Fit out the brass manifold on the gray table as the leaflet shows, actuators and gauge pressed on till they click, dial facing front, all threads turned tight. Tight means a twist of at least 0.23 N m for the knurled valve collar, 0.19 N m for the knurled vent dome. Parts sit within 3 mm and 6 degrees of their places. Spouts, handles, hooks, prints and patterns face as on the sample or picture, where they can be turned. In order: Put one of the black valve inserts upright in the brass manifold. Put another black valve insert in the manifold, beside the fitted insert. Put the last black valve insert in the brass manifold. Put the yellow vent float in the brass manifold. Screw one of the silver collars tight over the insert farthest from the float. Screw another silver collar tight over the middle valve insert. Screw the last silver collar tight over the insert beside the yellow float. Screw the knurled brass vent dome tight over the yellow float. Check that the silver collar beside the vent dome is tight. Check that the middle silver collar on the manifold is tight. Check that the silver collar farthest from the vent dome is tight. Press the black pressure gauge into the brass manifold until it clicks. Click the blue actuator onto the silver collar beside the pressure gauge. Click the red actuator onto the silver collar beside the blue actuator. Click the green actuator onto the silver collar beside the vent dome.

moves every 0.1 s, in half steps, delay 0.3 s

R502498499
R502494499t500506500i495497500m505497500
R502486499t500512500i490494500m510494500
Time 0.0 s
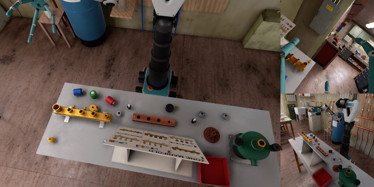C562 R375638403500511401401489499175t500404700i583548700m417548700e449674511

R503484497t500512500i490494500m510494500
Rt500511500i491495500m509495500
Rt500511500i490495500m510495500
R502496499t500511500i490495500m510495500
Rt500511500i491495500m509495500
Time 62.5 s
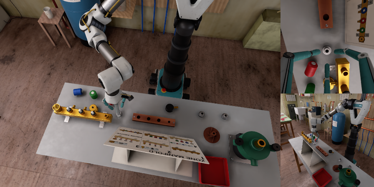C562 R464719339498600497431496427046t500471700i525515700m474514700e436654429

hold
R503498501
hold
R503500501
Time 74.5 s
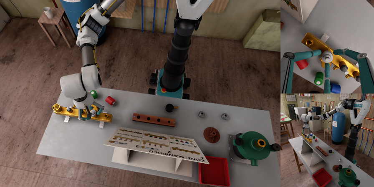C562 R433710332499600500401499484042t500473699i523513699m476514699e433648424

R503496501500362500500
R503496503500362500500
R501498504500362500500
R503498501500364500500
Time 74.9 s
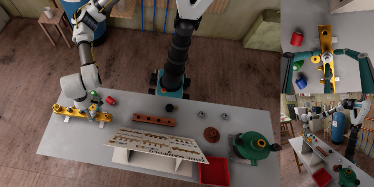C562 R433710332500600500437500422042t500473699i524514699m476514699e431644424

R503498501500364500500
R503498501500362500500
R503496501500362500500
R503496501500362500500
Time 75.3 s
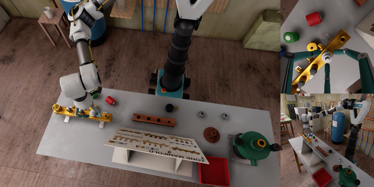C562 R433710332500600500515500401043t500473699i524514699m476514699e428640424

R503496501498362501500
R503496501498362501500e489476499
R501496504500362500500
R503496501500362500500
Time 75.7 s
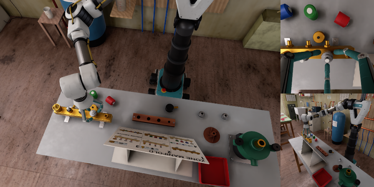C562 R433710332500600500589500453043t500473699i524514699m476514699e427636424

R503498503500362500500
R503498501498362501500
R503496501498362501500
R503496501500362500500t500502500i498499500m501499500
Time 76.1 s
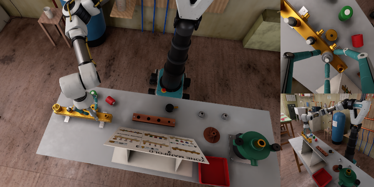C562 R433710332500600500597500524043t500473699i524514699m476514699e425633424

R503496503500362500500t500504500i496498500m503498500
R503498503500370500500
R503496501498408501500t500504500i496498500m503498500
Rt500504500i496497500m503498500
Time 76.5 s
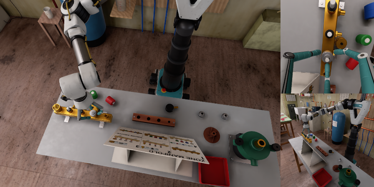C562 R433710332500600500547500588042t500473699i524514699m476514699e425631423

Ri496497500m503498500
Rt500499501i500499500m503498501
Rm503498501
R503498501500508500500t500503499i496497498m503499499
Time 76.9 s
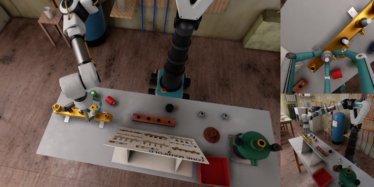C562 R433710332500600500489500599032t500478699i519511699m480512699e424629423

R503498501500546500500t500510497i487493496m510494496
R503498501500590500500t500516495i480488493m518490493
R503498501500622500500t500512496i483491494m515491494e502506499
R503498503500634500500t500511497
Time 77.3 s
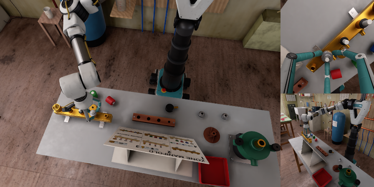C562 R433710332500600500495500600029t500479699i518510699m482511699e424629423

R503498501500636500500i483491494m514491495
R503498501500636500500i482491494m515490495
R503498503502636499500t500513496i479489493m517489494
R503498501502638499500t500512497i481491494m514490495
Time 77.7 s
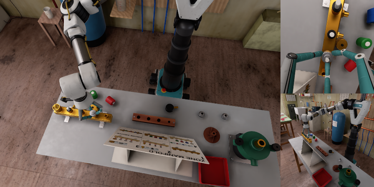C562 R433711332500600500558500582027t500480699i518510699m483511699e424630424

R503498501500638500500t500514496i480490493m517489494
R503498501500638500500t500512497i482491494m515491495
R503496501500638500500t500514496i480489493m517490494
R503498501500638500500t500511497i483491494m514492495
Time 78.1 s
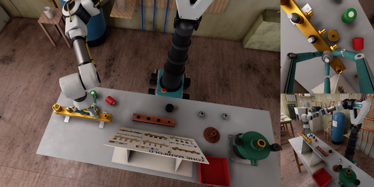C562 R433711332500600500599500513027t500480699i517510699m483510699e425633424

R503498501500636500500t500513496i481490493m516490494
R503498501500636500500t500512497i482491494m515491495e506514500
R503498501500638500500t500514496i480490493m517489494
R503498501500638500500t500511497i483492494m514492495
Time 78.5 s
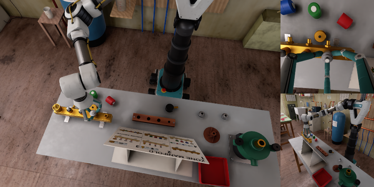C562 R433711332500600500577500436027t500480699i518510699m483510699e427636424

R503498501500638500500t500512497i482491494m515491495
R503498501500636500500t500514496i480490493m518490494
R503498501500636500500t500511497i483492494m514492495
R503498501500638500500
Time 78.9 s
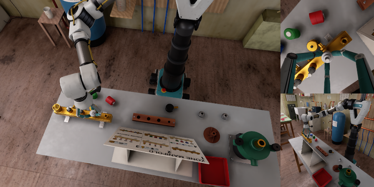C562 R433711332500600500505500400027t500480699i517510699m482510699e428639424

R503496501500638500500
R503496501500638500500t500512497i483491494m516492495
R503498501500636500500t500511497i484491494m515492495e518524496
R503496501500636500500
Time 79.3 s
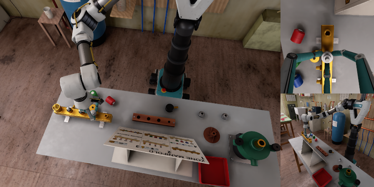C562 R433711332500600500430500429027t500480699i517510699m482510699e431644424

R503496501500638500500
R503498501500632500500t500513496i481490493m517490494
R503496501500608500500t500511497i483491494m515492495
R503496503500578500500
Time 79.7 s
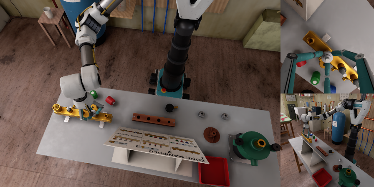C562 R433711332500600500400500503027t500480699i517510699m482510699e434649423

R503496501501556502500
R503496501501546502500
R503496501500544500500e507508496
R503496501500542500500t500508498i487493496m511494497
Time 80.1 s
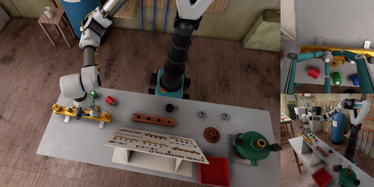C562 R433711332500600500421500561027t500480699i517510699m482510699e438654423

R503496503500534500500t500503499i496498499m504498499
R503496503500514500500t500499500i501500500m499500500
R503496501500464500500t500499500i501501500m499500500
R503498501500412500500t500498500i501501500m498501500
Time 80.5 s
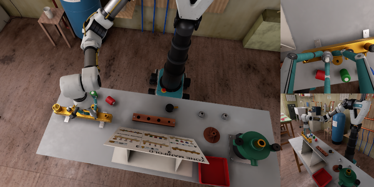C562 R433711332500600500439500580028t500480699i517510699m482511699e440656422

R501498502498378501500t500498500i501501500m498501500
R503498503498366501500t500495500i505502500m496503500
R503496501498362501500t500495500e467458509
R503496501500362500500
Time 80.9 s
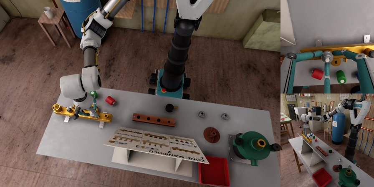C562 R433711332500600500421500561033t500478699i519512700m480511699e439655422

R501496502500362500500
R503496503500362500500
R503496503500362500500
R503496503500362500500
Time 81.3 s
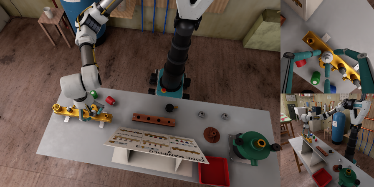C562 R433711332500600500401500483042t500473699i524514700m476514699e434649423

R503498501500362500500
R503498501500362500500
R503498501500362500500
R503496501500362500500
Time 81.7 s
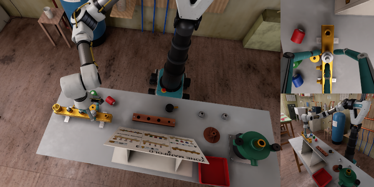C562 R433711332500600500446500416042t500472699i524514700m476514699e430643424

R503496501500362500500
R503496501500362500500
R501496502500362500500
R501496502498362501500
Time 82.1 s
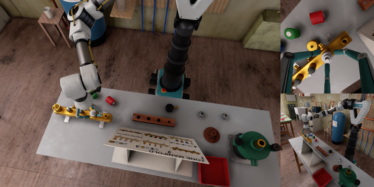C562 R433711332500600500526500403042t500472699i524514700m476514699e428640424

R503496501497362499500e489476499
R503498503500362500500
R503496501500362500500
R503498501500362500500
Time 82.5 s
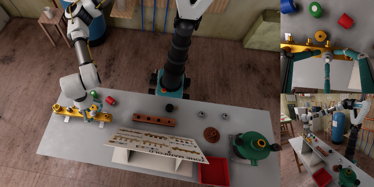C562 R433711332500600500589500454043t500472699i524514700m476514699e427636424

R503496501500362500500
R503498503498362501500
R503496501498362501500
R503496501498362501500t500502501i497498500m502499500
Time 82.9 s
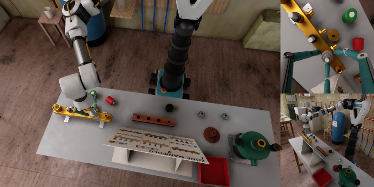C562 R433711332500600500594499535043t500472699i524514700m476514699e425633424

R503496501500362500500t500504501i495497500m504497500
R503498503500370500500t500504500
R503496501500408500500t500506500i495497500m504498500
R503498501498452501500t500506500i495497500m504498500
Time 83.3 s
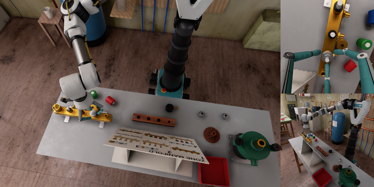C562 R433711332500600500537500593040t500473700i523513700m477513699e425631423

Rt500505500i495497500m504498500
Rt500502499i498498499m501499499
Rt500508497i490493496m510495497
Rt500515495i482488492m518490493
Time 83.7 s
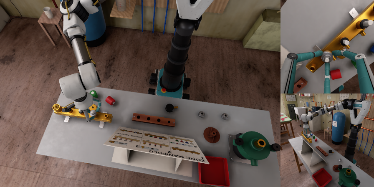C562 R433711332500600500487500599030t500479700i518511700m481511700e424629423

Rt500519494i476485490m524487491
R503496503500524500500t500518494m523487491
R503496503500568500500e499498498
R503496503500608500500t500512496i484489494m515491495
R503496501500630500500i483490494
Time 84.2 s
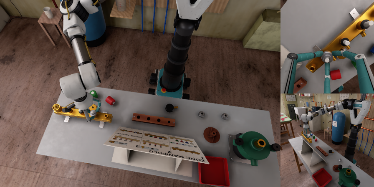C562 R433711332500600500487500599027t500481699i517511699m482510699e424629423

R503496501500636500500
R503498501502638499500
R503496501502638499500t500514496i482490493m516490494
R503498503500638500500t500515495i479488492m518488493
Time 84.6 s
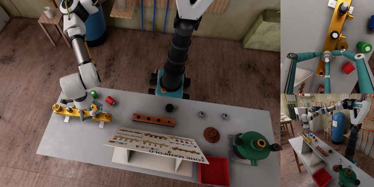C562 R433711332500600500547500588027t500480699i518510699m483510699e424630424

R503496503500638500500
R503496503500638500500t500517495i477487491m520487492
R503496501500638500500t500518494i476487490m522487491
R503498501500638500500
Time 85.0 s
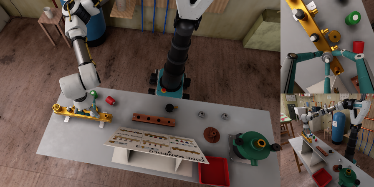C562 R433711332500600500597500524027t500480699i517510699m483510699e425632424

R503496501500638500500t500512497i483490494m515491495
R503496501500638500500e508514497
R503496501502638499500
R503496501500636500500
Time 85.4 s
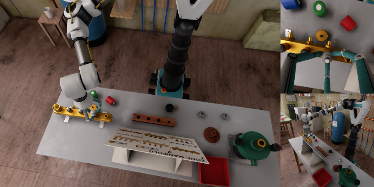C562 R433711332500600500577500437027t500480699i517510699m483510699e427637424

R503498501500636500500i483491494
R503498501500638500500
R503498501500638500500
R503498501500638500500
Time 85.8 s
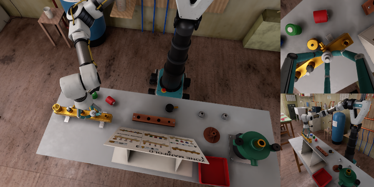C562 R433711332500600500516500401027t500480699i517510699m483510699e428639424

R503496501500638500500t500514496i482491493m516490494e512522498
R503496501500638500500t500513496i483491494m515490494
R503496501500638500500
R503496501500638500500
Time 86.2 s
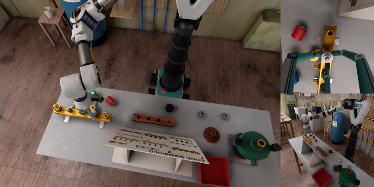C562 R433711332500600500438500422027t500480699i517510699m483510699e430643424

R503496501500620500500
R503496501500592500500
R503496501500564500500t500514496i481492493m515489494
R503496501500498500500t500516495i478491492m517487493
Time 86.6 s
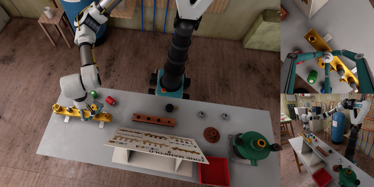C562 R433711332500600500400500493027t500480699i518510699m483510699e433648424

Rm516486493
Rt500515495
hold
hold
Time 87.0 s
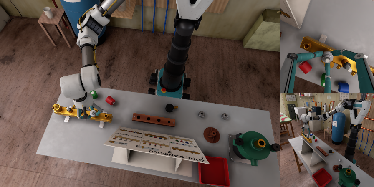C562 R433711332501600500402500519027t500480699i518510699m483511699e435651423

R503496503500522500500t500516495i478489491m519487492
R503496503500544500500t500522492i471484487m527483488
R503496503500562500500t500523492i470484487m527482488
R501496502500566500500i468485486
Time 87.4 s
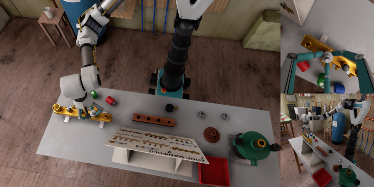C562 R433711332501600500401500514027t500480699i517511699m482510699e435650423

R501496502500566500500i467487487m525479488
R500496500501564502500
R503496501500484500500i465490486m522477488
hold
